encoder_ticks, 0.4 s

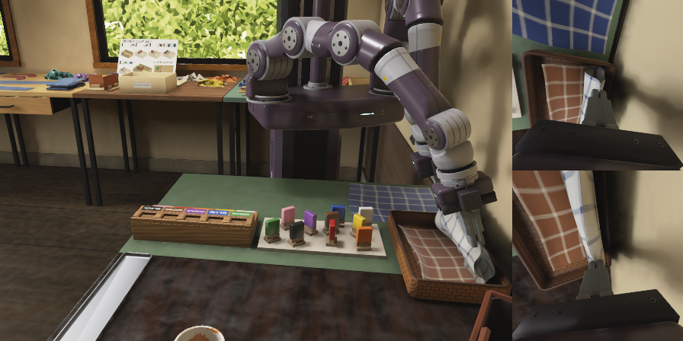R joints -22 66 13 49 21 36 25, 609 85 111, 20 31 -93, 28 89 36, 2. L joints -19 19 56 80 -43 32 38, 429 148 111, 12 34 -93, 30 88 36, 2. Torso joints 673. Base. Camera 1214 -480 525, -91 20 -36, 22 98 0
1796,2795,2191,2611,2286,2460,2335,2,1833,2267,2684,2957,1563,2414,2478,2,673,0,0,2048

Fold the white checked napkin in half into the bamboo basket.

1818,2784,2225,2635,2322,2427,2276,3,1796,2302,2701,2927,1557,2407,2525,2,673,0,0,2048
